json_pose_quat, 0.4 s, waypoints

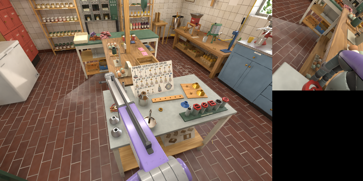R 901 -178 72, 0 0 -100, 95 -32 0, 30, tips 14 22 122, 24 67 123, 6 67 122, -8 28 65, -17 31 57. Base. Camera 26 123 833, 61 -43 -67, -57 -82 0
{"arm": {"position": [0.901, -0.178, 0.072], "rotation": [0.001, 0.813, 0.582, -0.002], "gripper": 0.030, "thumb": [0.014, 0.022, 0.122], "index": [0.024, 0.067, 0.123], "middle": [0.006, 0.067, 0.122], "ring": [-0.008, 0.028, 0.065], "little": [-0.017, 0.031, 0.057]}, "base": [0.000, 0.000, 0.000]}

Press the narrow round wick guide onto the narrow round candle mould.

{"arm": {"position": [0.840, -0.215, 0.136], "rotation": [0.000, 0.817, 0.577, 0.000], "gripper": 0.016, "thumb": [0.018, 0.052, 0.111], "index": [0.021, 0.049, 0.118], "middle": [0.006, 0.053, 0.117], "ring": [-0.008, 0.028, 0.064], "little": [-0.016, 0.030, 0.058]}}
